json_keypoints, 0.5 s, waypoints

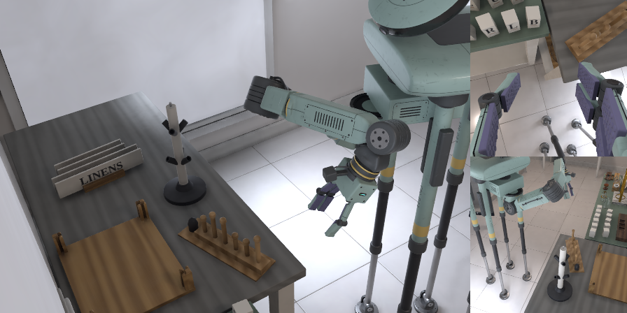R 442 326 280, 48 -6 -88, 13 -98 14, 67. Base. Camera 683 1168 1101, -5 -81 -59, -99 11 -7
{"arm": {"points": [384.4, 333.4, 385.4, 436.1, 368.6, 274.2, 447.8, 283.3, 286.6]}, "base": [0.0, 0.0, 0.000]}

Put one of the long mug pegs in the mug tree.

{"arm": {"points": [502.2, 225.9, 325.6, 579.2, 223.8, 230.6, 568.7, 177.7, 234.9]}, "base": [0.0, -0.2, 0.000]}
